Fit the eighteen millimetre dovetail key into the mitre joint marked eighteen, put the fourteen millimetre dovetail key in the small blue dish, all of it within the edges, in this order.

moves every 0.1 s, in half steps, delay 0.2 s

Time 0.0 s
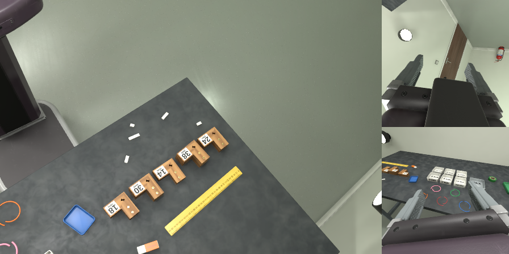C564 R360718299579525444448478418094e301637321 L529684445580559489502516599094e456589438

hold
L506514488497502505500
L515538470494508512500
L524562453491512520500
R503498500 L528578439491512527500
L530586432494512531500
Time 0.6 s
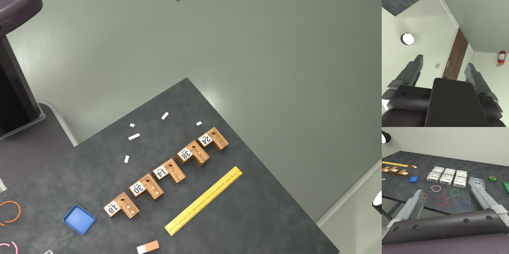C564 R360718299579525444448478418094e301637321 L531691440575564483506520598094e462592439

L532586431494512531494
L530584432498510530500
L527584432503508529492
L527584432507508528500
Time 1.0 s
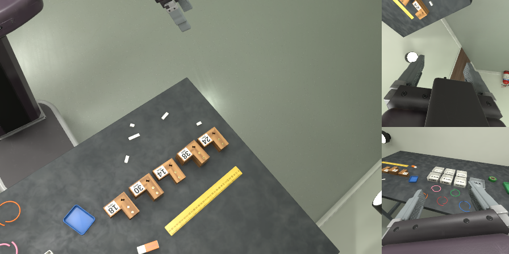C564 R360718299579525444448478418094e301637321 L539711424555580475508525596080e478601435

L527584435508506527492
L528584436513504523500
L528582436518502519493
L528582436521500517500
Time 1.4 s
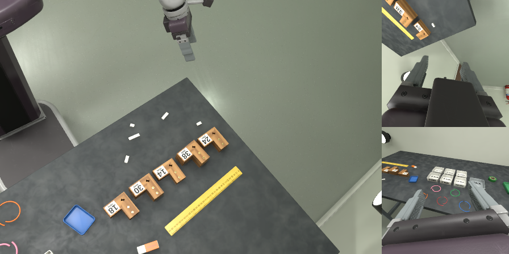C564 R360718299579525444448478418094e301637321 L545729411538590479508519598065e493613425

L528580436523498510492
L530582438527494502500
L530580438529492495492
L528580442527488483500
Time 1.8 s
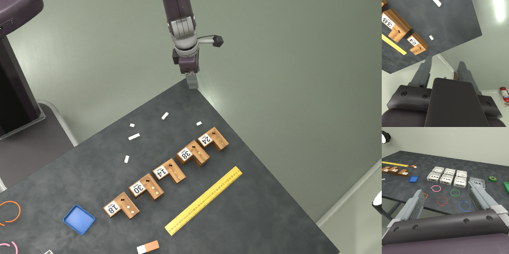C564 R360718299579525444448478418094e301637321 L551747398533594496505503600049e501629409

L529578443526484469493
L527572450519480454500
L522562460509478441500
L514546473499480434500
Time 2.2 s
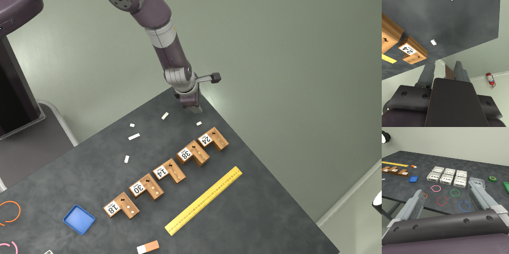C564 R360718299579525444448478418094e301637321 L556764386552584516491487599042e492655395

L510532487487482433500
Re499500498 L505518493486488447500e463576496
hold
hold
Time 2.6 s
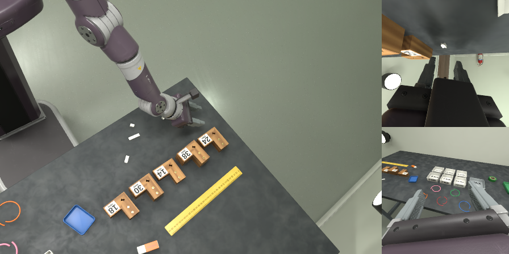C564 R360718299579525444448478418094e301637321 L558770384576562520476498597042e478679393

hold
L498500501499500498500
hold
L498502501500500500491
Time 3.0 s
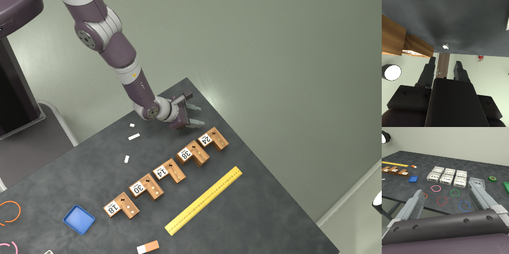C564 R360718299579525444448478418094e301637321 L558770383578559519476500597042e479680393

L502510499500502500500
L503520497499502498491
L504524499
L504520499
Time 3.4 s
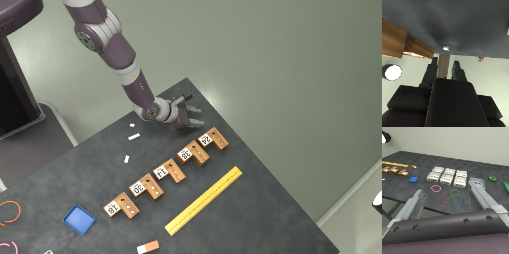C564 R360718299579525444448478418094e301637321 L559773383579559519477500597024e479683393

L503510500
L501502502
Re499500498 Le509494495
hold
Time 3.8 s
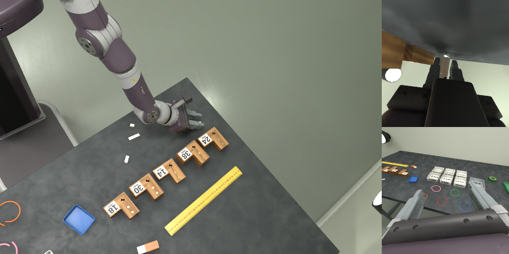C564 R360718299579525444448478418094e301637321 L559775382579558518477501597024e479686393

hold
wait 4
L498498504
hold
L500498503
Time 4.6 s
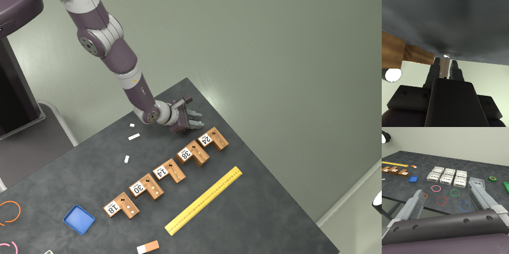C564 R360718299579525444448478418094e301637321 L560775382579558518477501597024e480685392

hold
hold
L501502502
L503506500
L503508500501500502500
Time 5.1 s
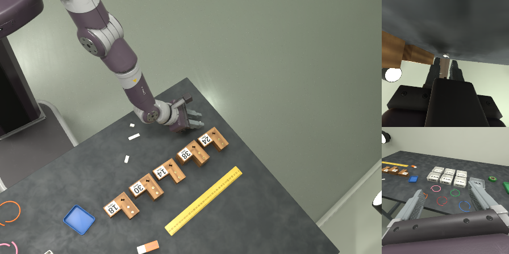C564 R360718299579525444448478418094e301637321 L560775383579558518477501597024e480685392

L504508499
L503510500
L503506500
L501506502
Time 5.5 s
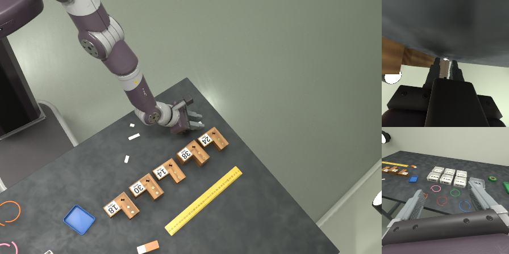C564 R360718299579525444448478418094e301637321 L560778382579559519477500597024e480688392

L503504503
L503506503
L500498503
hold
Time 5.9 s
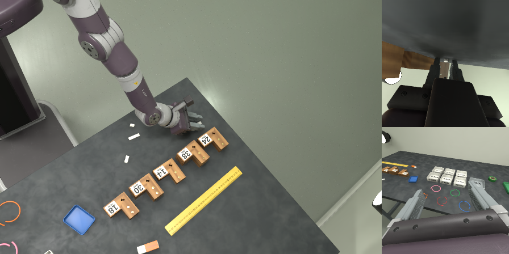C564 R359718299579525444448478418094e301637321 L561778382579558519477500597024e480689392

hold
hold
hold
hold
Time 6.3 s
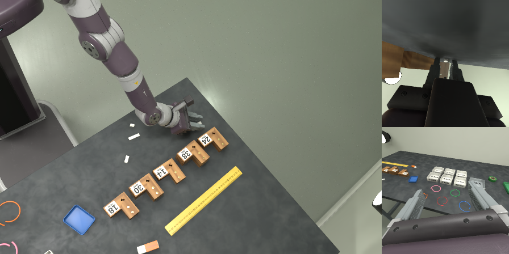C564 R360718299579525444448478418094e301637321 L561778382579559519477500597024e480688392

L500500503500500500476
hold
hold
hold
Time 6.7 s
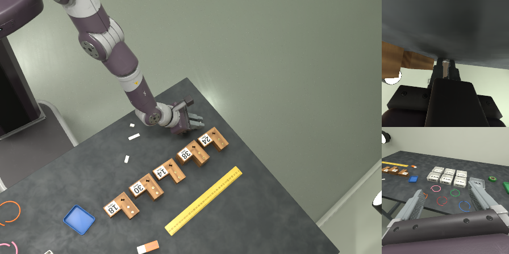C564 R360718299579525444448478418094e301637321 L561778382579559518477500597009e480689392

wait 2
L498486501
L498474501
L501466502
L498466501498498501500
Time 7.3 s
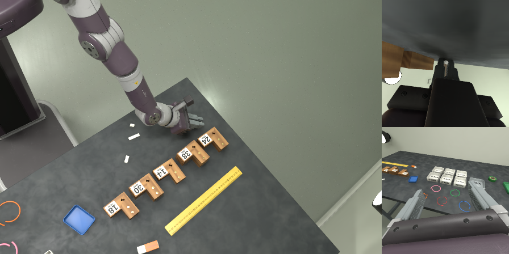C564 R360718299579525444448478418094e301637321 L561777382579559519477500597009e480686392

L492458491489490509500
L481448477477480519500
L463444458466470528500
L447448440461464534500
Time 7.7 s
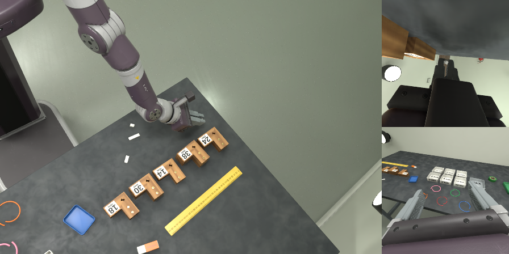C564 R360718299579525444448478418094e301637321 L560769381576563519473504596009e482674390

L437456425461464534500
L431466417462466533500
L428474417464470532500
L428478417465472530500
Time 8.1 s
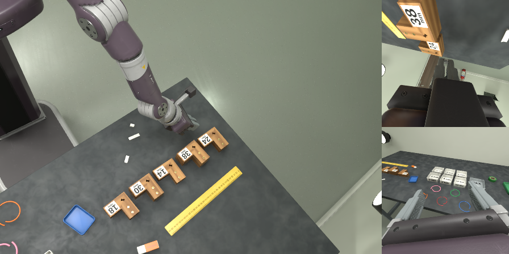C564 R360718299579525444448478418094e301637321 L547759365554583513446522581009e483655382

L427482415467474529500
L425488416468474528500
L424492415468474528500
L424496415468474528500
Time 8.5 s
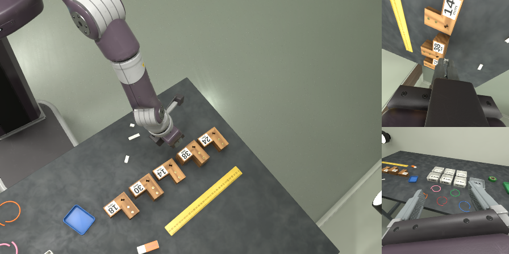C564 R360718299579525444448478418094e301637321 L534755350537593503429526566009e481646375

L424500415468472528500
L425506416467472529500
L425512416463470530500
L427518418459468533500
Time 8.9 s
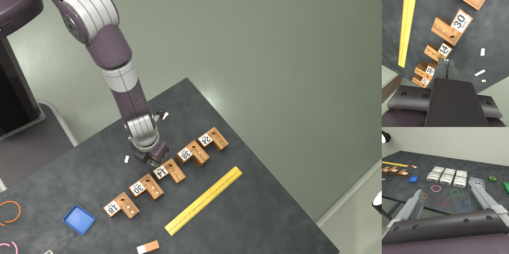C564 R360718299579525444448478418094e301637321 L518755332520597488413523544009e479643368

L433528426456466535500
L446536436455466533500
L464540455461470528500
L480540475471478521500
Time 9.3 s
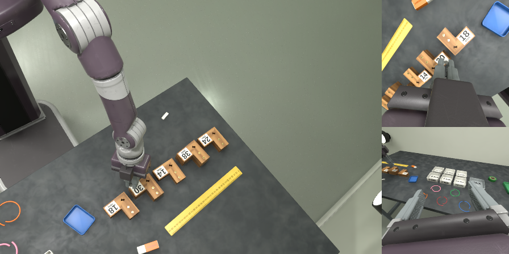C564 R360718299579525444448478418094e301637321 L504760316504594465402511517009e475653369

L492524491482488512500
hold
hold
hold
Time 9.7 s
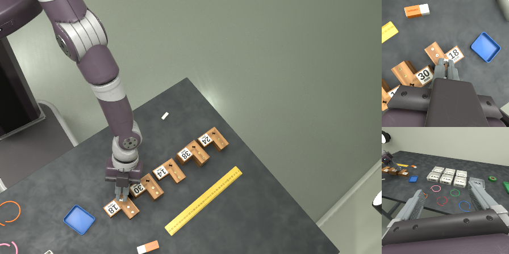C564 R360718299579525444448478418094e301637321 L500767311498586449400500503009e473663373

L500500503
L500504503
L498508501
L497510503500502500500
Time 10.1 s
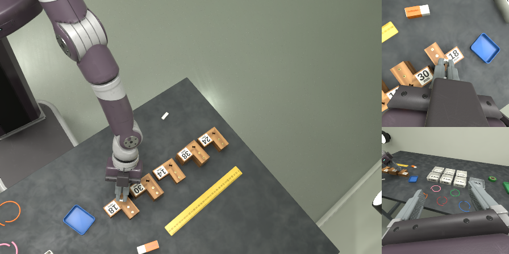C564 R360718299579525444448478418094e301637321 L500767312498586449400500503009e473663373

L497510503
L498508504
L497508503
L498510504
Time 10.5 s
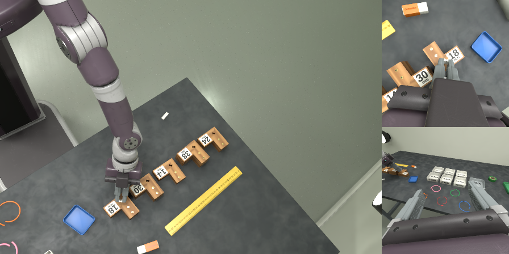C564 R360718299579525444448478418094e301637321 L500770312498586449400500504009e473665373

L500510503
L500508503
L500506503
L500506503
